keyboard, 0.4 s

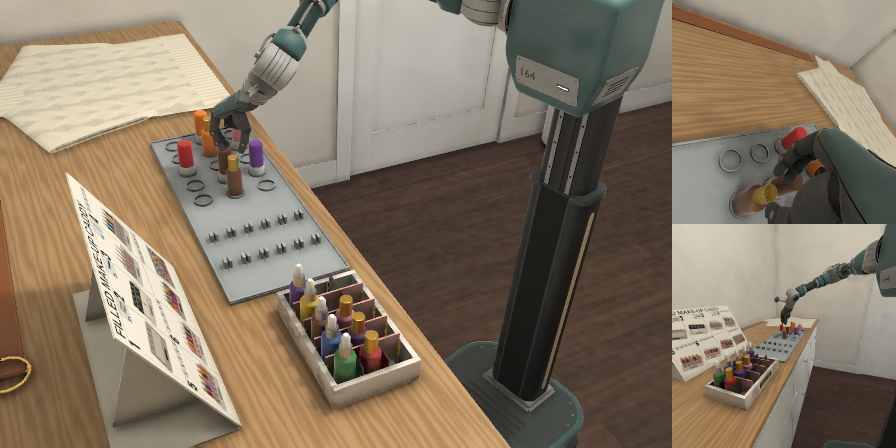R -210 777 1317, 0 100 0, -92 0 40, 27, tips 15 26 124, 23 68 125, 6 68 126, -10 40 66, -22 39 60. Base. Camera 913, 1 60 80, 100 -2 0

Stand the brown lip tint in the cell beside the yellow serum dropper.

> a1 f2 w1
